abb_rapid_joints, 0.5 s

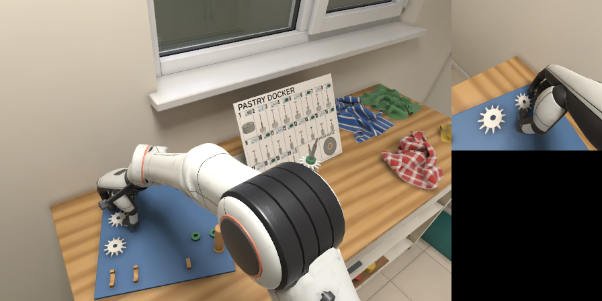R joints -16 41 84 28 27 -46, 747 280 20, -6 9 -99, 87 49 -1, 32, tips 22 29 159, 22 104 161, 9 62 105, -14 57 94, -30 55 85. Torso joints 453. Base. Camera 165 193 725, 71 -28 -65, -33 -94 4
MoveAbsJ [-16.1,41.1,84.2,27.6,27.0,-46.4], vmax, fine, tool0;
g_MoveTo 32.3;
Set_thumb [22.1,29.2,159.3];
Set_index [22.3,104.0,160.7];
Set_middle [9.1,61.7,105.0];
Set_ring [-14.0,57.3,93.6];
Set_little [-30.1,55.5,84.8];
Set_torso [453.3];
Set_base [0.0,0.0,0.0];

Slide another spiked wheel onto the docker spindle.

MoveAbsJ [-16.1,42.2,84.6,30.4,25.2,-48.4], vmax, fine, tool0;
g_MoveTo 26.7;
Set_thumb [22.8,33.8,156.2];
Set_index [23.0,99.4,157.4];
Set_middle [9.1,61.7,103.6];
Set_ring [-14.0,57.3,92.1];
Set_little [-30.1,55.5,83.0];
Set_base [-0.2,-0.2,0.0];
